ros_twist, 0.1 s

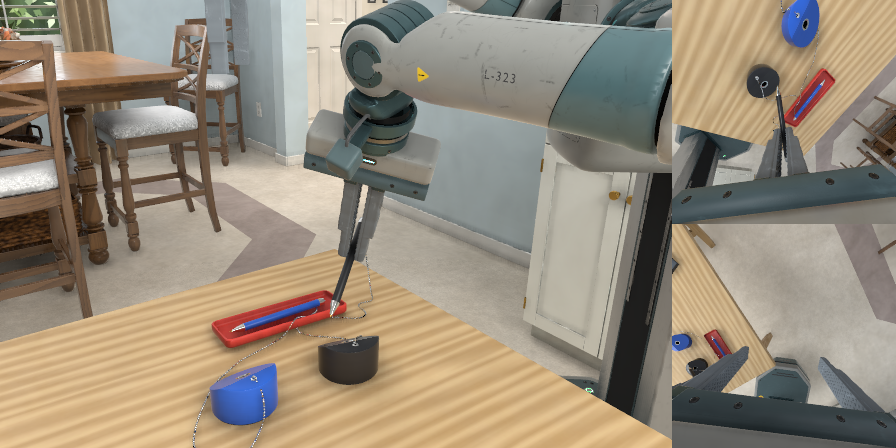R 676 83 312, 0 0 -100, 0 -100 0, 128. L 464 381 126, 15 -42 -90, 97 -13 22, 9. Camera 432 1013 394, 8 -93 -36, -100 -8 -1

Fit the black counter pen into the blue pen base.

right_twist: {linear: {x: 0.000, y: 0.000, z: 0.000}, angular: {x: 0.00, y: 0.00, z: 0.00}}
right_gripper: {position: 0.128}
left_twist: {linear: {x: 0.114, y: 0.096, z: 0.017}, angular: {x: -0.44, y: 0.26, z: 0.41}}
left_gripper: {position: 0.006}
